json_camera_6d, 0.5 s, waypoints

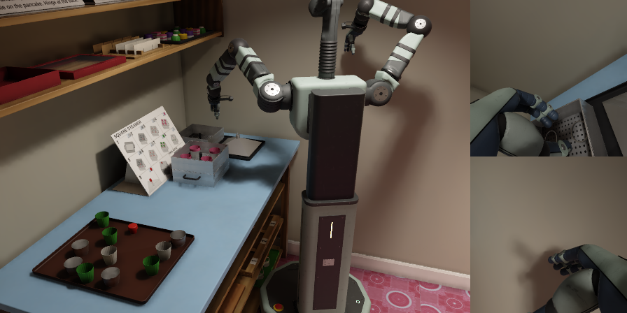R 533 -491 1876, 2 91 40, -7 -40 91, 81, tips 13 -10 103, 18 89 104, 3 90 105, -11 90 102. L -96 -217 2135, 1 89 45, 8 45 -89, 28, tips 13 -19 105, 20 -60 105, 5 -59 105, -9 -34 55. Base. Camera 863, -3 -91 -42
{"right": {"position": [0.533, -0.491, 1.876], "rotation": [-0.998, 0.045, -0.053, -0.067, -0.402, 0.913], "gripper": 0.081, "thumb": [0.013, -0.010, 0.103], "index": [0.018, 0.089, 0.104], "middle": [0.003, 0.090, 0.105], "ring": [-0.011, 0.090, 0.102]}, "left": {"position": [-0.096, -0.217, 2.135], "rotation": [0.997, -0.046, 0.062, 0.076, 0.450, -0.890], "gripper": 0.028, "thumb": [0.013, -0.019, 0.105], "index": [0.020, -0.060, 0.105], "middle": [0.005, -0.059, 0.105], "ring": [-0.009, -0.034, 0.055]}, "base": [0.000, 0.000, 0.000]}

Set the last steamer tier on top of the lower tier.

{"right": {"position": [0.529, -0.491, 1.874], "rotation": [-0.998, 0.048, -0.051, -0.066, -0.405, 0.912], "gripper": 0.081, "thumb": [0.013, -0.010, 0.103], "index": [0.018, 0.089, 0.104], "middle": [0.003, 0.090, 0.105], "ring": [-0.011, 0.090, 0.102]}, "left": {"position": [-0.117, -0.209, 2.145], "rotation": [0.997, -0.048, 0.060, 0.076, 0.452, -0.889], "gripper": 0.028, "thumb": [0.013, -0.019, 0.105], "index": [0.020, -0.059, 0.105], "middle": [0.005, -0.059, 0.105], "ring": [-0.009, -0.034, 0.055]}, "base": [0.000, 0.000, -0.001]}
